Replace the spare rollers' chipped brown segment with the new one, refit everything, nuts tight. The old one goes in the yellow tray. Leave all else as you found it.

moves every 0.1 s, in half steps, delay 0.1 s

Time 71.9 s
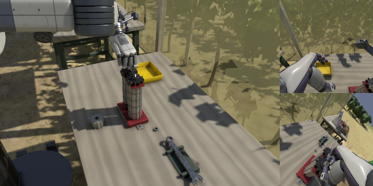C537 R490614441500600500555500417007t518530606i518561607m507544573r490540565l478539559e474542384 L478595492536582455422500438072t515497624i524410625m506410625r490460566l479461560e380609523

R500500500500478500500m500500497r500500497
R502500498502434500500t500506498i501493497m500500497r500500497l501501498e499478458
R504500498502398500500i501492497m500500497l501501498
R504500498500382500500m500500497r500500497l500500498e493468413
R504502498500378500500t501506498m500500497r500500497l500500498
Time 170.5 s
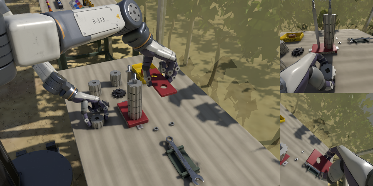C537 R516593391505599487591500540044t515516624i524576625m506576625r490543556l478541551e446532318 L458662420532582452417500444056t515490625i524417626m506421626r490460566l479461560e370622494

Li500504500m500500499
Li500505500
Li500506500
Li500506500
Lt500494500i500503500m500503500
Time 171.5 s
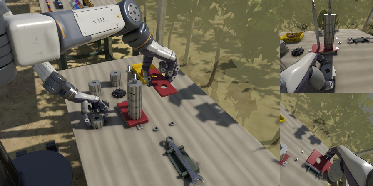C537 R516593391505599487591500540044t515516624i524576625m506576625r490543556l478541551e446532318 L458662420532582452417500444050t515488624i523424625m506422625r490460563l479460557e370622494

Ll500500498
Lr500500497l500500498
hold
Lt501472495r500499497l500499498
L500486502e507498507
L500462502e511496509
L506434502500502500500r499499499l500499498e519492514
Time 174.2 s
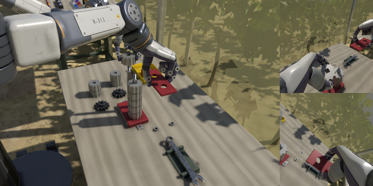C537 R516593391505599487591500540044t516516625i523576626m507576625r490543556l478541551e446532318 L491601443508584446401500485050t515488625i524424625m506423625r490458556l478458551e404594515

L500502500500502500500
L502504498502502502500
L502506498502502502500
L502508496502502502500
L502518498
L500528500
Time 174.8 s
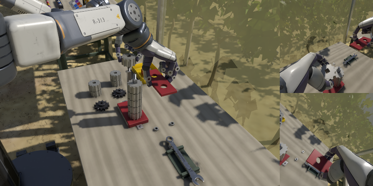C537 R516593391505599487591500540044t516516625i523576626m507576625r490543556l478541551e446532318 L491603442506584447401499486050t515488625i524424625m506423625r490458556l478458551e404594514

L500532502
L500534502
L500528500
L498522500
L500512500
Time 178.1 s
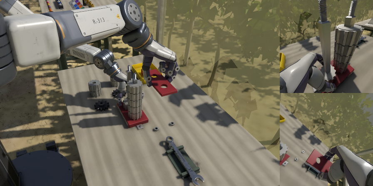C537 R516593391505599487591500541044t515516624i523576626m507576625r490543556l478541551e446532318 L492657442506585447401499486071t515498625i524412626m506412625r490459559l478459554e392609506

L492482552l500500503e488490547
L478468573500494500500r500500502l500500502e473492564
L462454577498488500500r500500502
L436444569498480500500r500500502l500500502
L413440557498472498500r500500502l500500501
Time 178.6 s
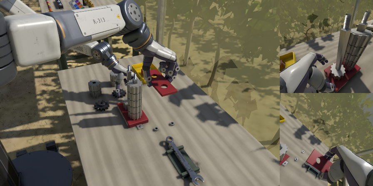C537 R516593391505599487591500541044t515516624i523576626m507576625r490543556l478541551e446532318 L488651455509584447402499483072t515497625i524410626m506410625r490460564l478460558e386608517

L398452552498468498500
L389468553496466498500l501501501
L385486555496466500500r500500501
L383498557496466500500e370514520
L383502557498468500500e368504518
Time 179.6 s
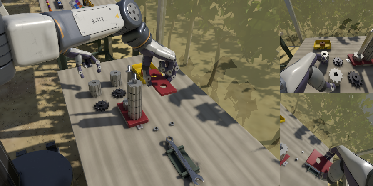C537 R516592391505599487591500540044t515516624i523576626m507576625r490543556l478541551e446532318 L443643479536581455422500438072t515497625i524410626m506410625r490460566l479461560e334615526

hold
hold
hold
L507514491502502500500
L516528481502504500500
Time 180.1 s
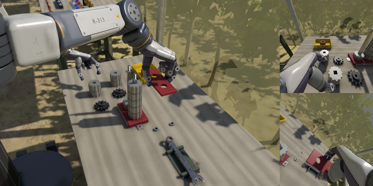C537 R516592391505599487591500540044t515516624i524576626m506576625r490543556l478541551e446532318 L442645478536582455422500437072t515497625i524410626m506410625r490460566l479461560e333616525

L520534476
L518532475500502500500
L516528477
L514524481
L509516489
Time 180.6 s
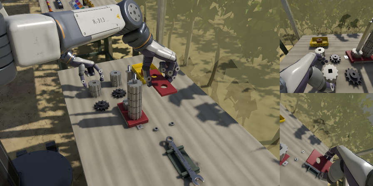C537 R516593391505599487591500540044t515516624i524576626m506576625r490543556l478541551e446532318 L446652473535582455421500439072t515497625i524410626m506410625r490460566l479461560e337619520

hold
hold
Lt500497500i500503500m500505500
hold
Lt500497500i500503500m500505500
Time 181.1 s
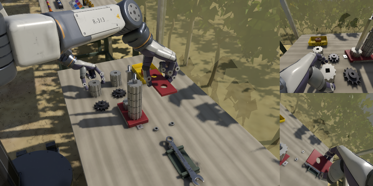C537 R516593391505599487591500541044t515516624i524576626m506576625r490543556l478541551e446532318 L448654471535582455421500439071t515497625i524411626m506410625r490460566l479461560e338620518

Lt500497500i500504500m500505500
Lt500497500m500505500
Lt500497500i500504500m500505500
Lt500497500i500504500m500505500
Lt500497500i500505500m500505500
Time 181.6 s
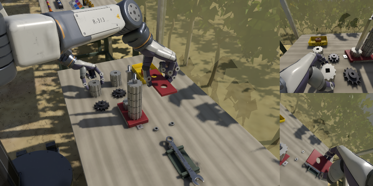C537 R516593391505599487591500541044t515516624i524576626m506576625r490543556l478541551e446532318 L448654471535582455421500439060t515492625i524416626m506419626r490460566l479461560e338620518

Lt500497500i500505500m500502500
Lt500501500i500505500m500499500
Li500505500
Lt500500499i500501500m500501500
Lt500489499i499505499m500506498r500500499l500500499
Lt501478498i499509498m500511497r500500497l500500497
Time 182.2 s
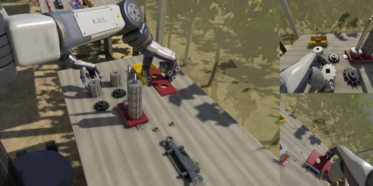C537 R516593391505599487591500540044t515516624i524576626m506576625r490543556l478541551e446532318 L448654471535582455421500439055t515492625i524423626m506420626r490460566l479461560e338620518

Lt502472496i498513497m500513496l501500497
Lt502474496m500512497r500500497
Lt502473496i499515498m500514497r500500497l501499497
Lt502473495
Li499514497r500500497
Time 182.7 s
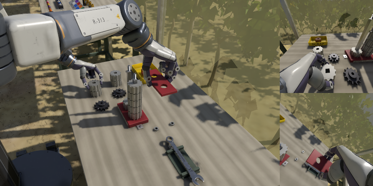C537 R516593391505599487591500540044t515516624i524576626m506576625r490543556l478541551e446532318 L447654471535582455421500439050t515489624i524424625m506423625r490460562l479461556e338620518

Lr500500497l500500498
hold
Lr500499497l500500498
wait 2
Lr499499499l500499499
hold
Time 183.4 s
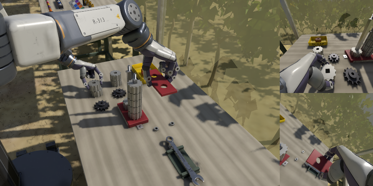C537 R516593391505599487591500540044t515516624i524576626m506576625r490543556l478541551e446532318 L448654471535582455421500439050t515489624i524425625m506423625r491459557l479460552e338620518

L500484500
L500458500r500499499l500499499
L513430493e529498508
L530408480e558502497
L549396466e588506479
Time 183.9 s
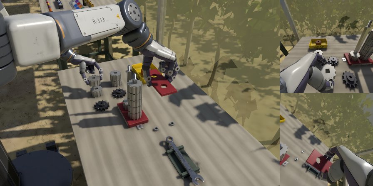C537 R516593391505599487591500540044t515516624i524576626m506576625r490543556l478541551e446532318 L449645471535582455421500439050t515489624i524425625m506423625r490458556l478458551e340620519

L559392459502500500500e605506464
L562394457e616498459
L564392457502498502500e627482468
L561392459e634466481
L564392457e631456472
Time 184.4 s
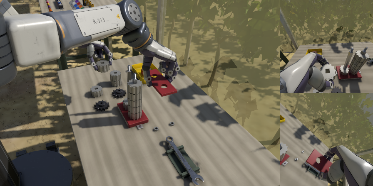C537 R516593391505599487591500540044t515516624i524576626m506576625r490543556l478541551e446532318 L464618461535583456421500438050t515489624i524425625m506423625r490458556l478458551e365620512

L566394455e622454458
L568396453502500500500e620440459
L574424448e609432469
L587466441502498500500e592430475
L578508448e565442487
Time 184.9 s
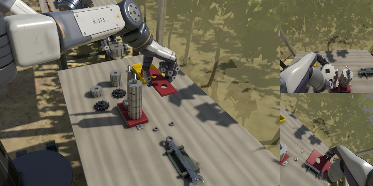C537 R516593391505599487591500540044t515516624i524576626m506576625r490543556l478541551e446532318 L484596447534584458422500438050t515489624i524425625m506423625r490458556l478458551e400603503

L551534468e536462507
L523536488e511484515
L506522498e501496510
Le500500504
hold
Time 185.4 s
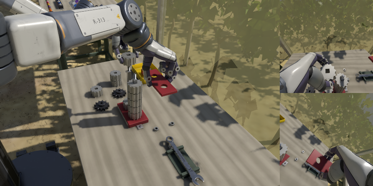C537 R516593391505599487591500541044t515516624i524576626m506576625r490543556l478541551e446532318 L491601443535584458422501437050t515489624i524425625m506423625r490458556l478458551e405598504

hold
Rt503521496i498489498
hold
L498502502500500502500t503472495r500499500
L500504500
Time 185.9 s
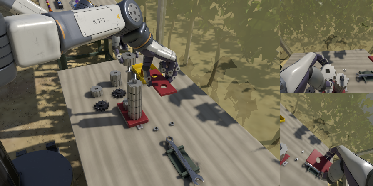C537 R516593391505599487591500540044t517516625i523576626m506575625r490543556l478541551e446532318 L491601443535584458422501437050t515489624i524425625m506423625r490458556l478458551e405598504

Rt500521496m500491498 L502506500500500504500
L502506500500500504500
L502512500
L500522500
L498530500
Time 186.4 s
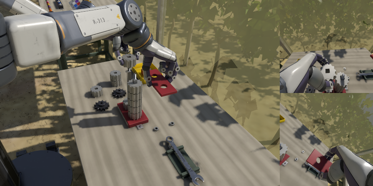C537 R516593391505599487591500540044t516516625i523576626m506576625r490543556l478541551e446532318 L491604443532585458422498437050t515489624i524425625m506423625r490457556l478458551e405598504

L498532502
L500530502
L500526500
L500518500
hold
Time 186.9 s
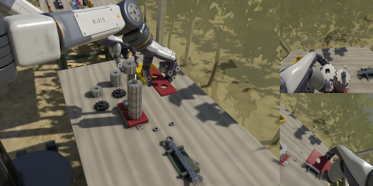C537 R516593391505599487591500540044t516516625i523576626m506576625r490543556l478541551e446532318 L491612443532585457422498437050t515489624i524425625m506424625r490457556l478458551e402601504

hold
hold
L500530500
L500562500e482516503
L498590502e474522504
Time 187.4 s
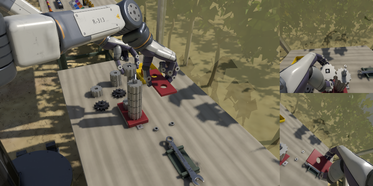C537 R516593391505599487591500540044t516516625i523576626m506576625r490543556l478541551e446532318 L491616443532585458422498437050t515489624i524425625m506424625r490457556l478458551e401602504

L500594502e472524500
Rt500521496 L500602502e470526494
L500602500e473524490
L500586500e479518490
L498568500
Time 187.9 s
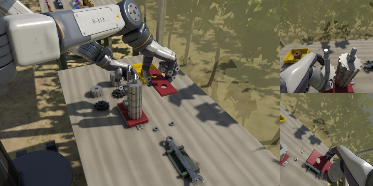C537 R516593391505599487591500540044t515516624i523576626m506576625r490543556l478541551e446532318 L491640443532585458422498437050t515489624i524425625m507424625r490457556l478458551e394608503

L500546500
L500532502
L500516500
hold
hold
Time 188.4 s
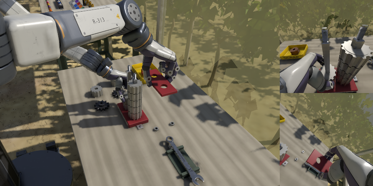C537 R516593391505599487591500541044t515516624i523576626m506576625r490543556l478541551e446532318 L491649443533584458422499437050t516489624i524425625m507424625r490457556l478458551e392610501

L500502500500500502500
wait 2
Lt501486498i499506499m499507498
Lt500501500i500501500m500501500
L500500500t500502500i500498500m500498500
Lt500504500i500496500m500496500
Lt500508500i500487500m500488500r500501502l500501501
L500498500i499488500m500489500r500500504l500502505
Lt500501500i499492500m500493500r500501504l500501504
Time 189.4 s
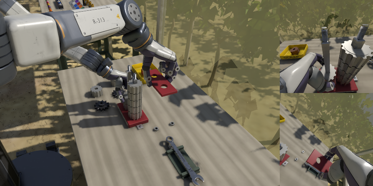C537 R516593391505599487591500541044t515516624i523576626m506576625r490543556l478541551e446532318 L491649443532585458422498437060t516494624i525420625m506419625r490457556l478459551e392610501

L498496504t499499500i499496500m500496500r500503504l501502504
L482490525r500503504l501501504
L462484547r500501505l501501504
L438484567e448510576
L422486574498500498500r500500502e433508587
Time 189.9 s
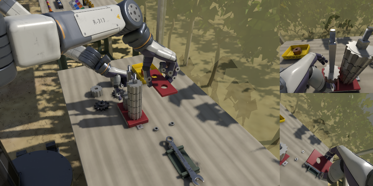C537 R516593391505599487591500540044t515516624i523576626m506576625r490543556l478541551e446532318 L488647447532585458422498437072t515497624i524410625m507410625r490460563l479461558e388611506

L403494579r500500501l500500501e410508591
L392500576498500498500e395504586
L386506573498500496500e387496583
L386512573496500496500
L386518573
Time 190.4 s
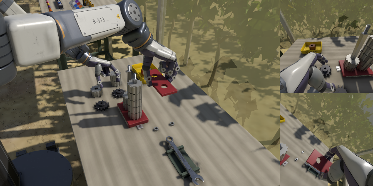C537 R516593391505599487591500541044t515516624i523576626m506576625r490543556l478541551e446532318 L464646466534583457422499437072t515497624i524410625m507410625r490460566l479461560e366612527

L394520568498500498500
L426528542498502498500e419476540
L463536515e459490513
L490528499e488500499
L498514498500500500500e496502496
